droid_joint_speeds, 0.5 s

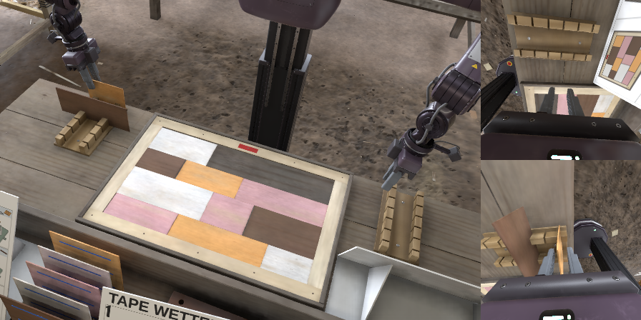R joints 60 98 -99 94 -52 17 -3, 271 -511 79, 0 26 -96, -100 1 0, 24. L joints 98 87 -118 110 -62 1 20, 383 386 148, 9 -17 -98, 100 -1 9, 24. Torso joints 859. Base. Camera 1226 204 979, -67 -16 -73, -32 94 9

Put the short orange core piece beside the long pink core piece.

[0.00, 0.00, 0.00, 0.01, -0.01, 0.00, 0.01, 1.00, 0.00, 0.00, 0.00, 0.00, 0.00, 0.00, 0.00, 0.78, 0.000, 0.000, 0.000, 0.000]
